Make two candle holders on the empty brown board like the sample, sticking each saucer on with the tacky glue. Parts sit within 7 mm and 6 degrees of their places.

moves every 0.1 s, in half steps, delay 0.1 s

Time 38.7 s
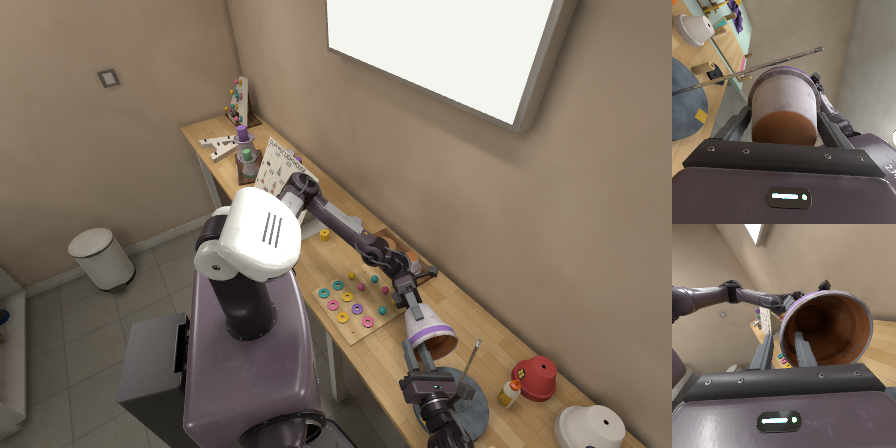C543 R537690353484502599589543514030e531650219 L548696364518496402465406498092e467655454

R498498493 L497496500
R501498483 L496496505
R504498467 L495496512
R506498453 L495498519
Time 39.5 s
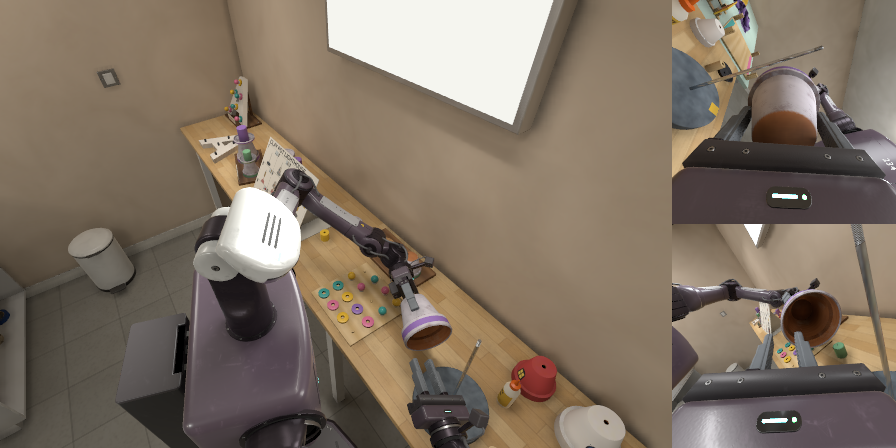C543 R540690340484503599590542513030e522648211 L546698373518503402465407491092e462653455

R502502494 L482526594533500504500
L479530600537500505500
L478530601539502506500e492466501
L477530600539502506500e501464498
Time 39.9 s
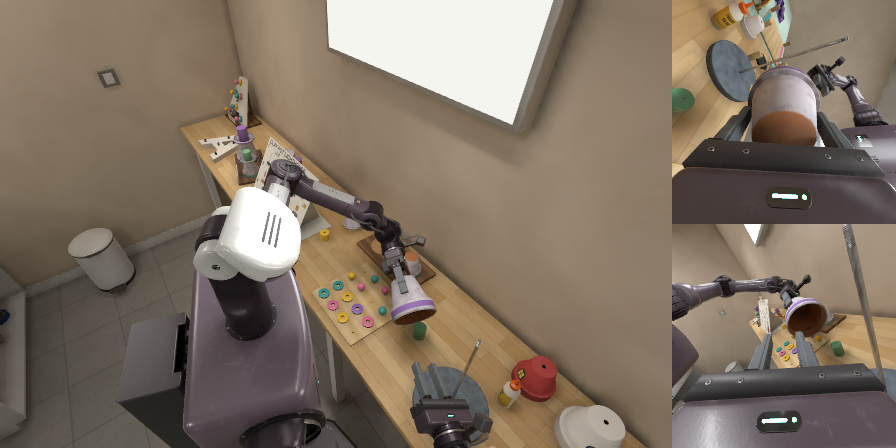C543 R541690339484503599590542513033e520648210 L542703392517525405469410470092e455645457

L475528602539502506500e507470498
L476528605539502506500e513480500
L477530603539502506500e518488500
L478530604540502505500e518492500
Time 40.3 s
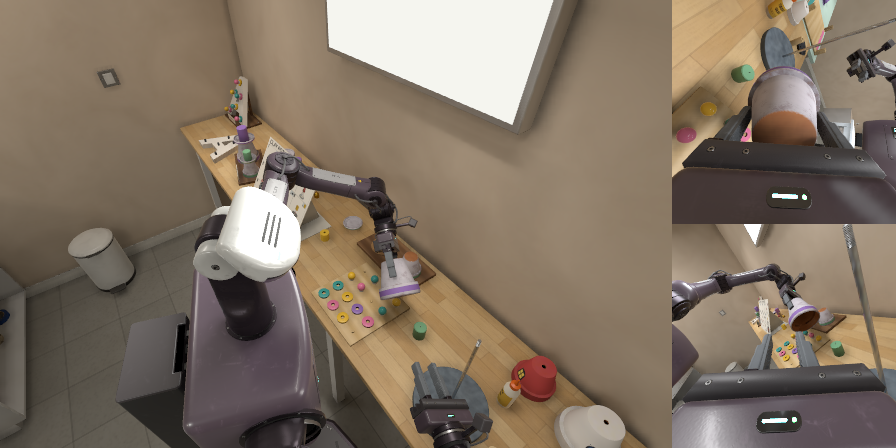C543 R541690339484503599590542513033e520648210 L537710415515553416472421445092e455639457

L477528606539502506500e521492499
L477526606539502506500
L480526606539502506500
L484526607539502506500
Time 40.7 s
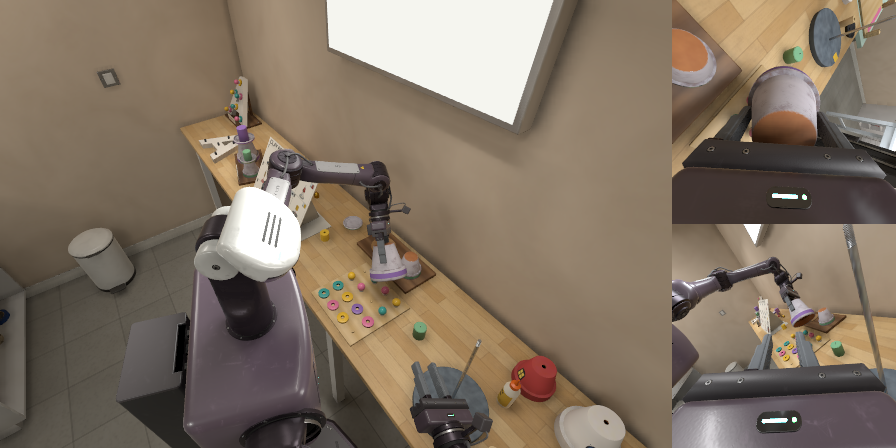C543 R541690339484503599590542513033e520648210 L532718442510578438475442423092e458638457

L491522599536500507500
L495518584532500506500
R498498496 L498510558523502504500
L499504533514502502500
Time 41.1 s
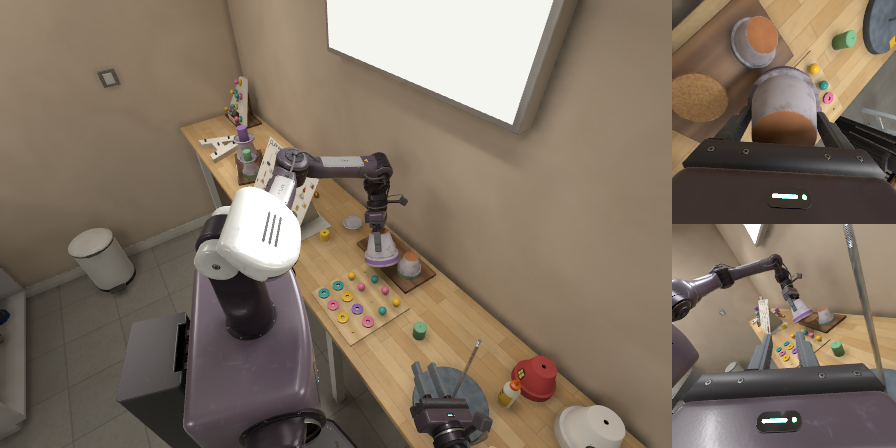C543 R541690339484503599590542513033e520648210 L531723462507591459477461411092e463636456

L498500514507500501500
hold
hold
hold
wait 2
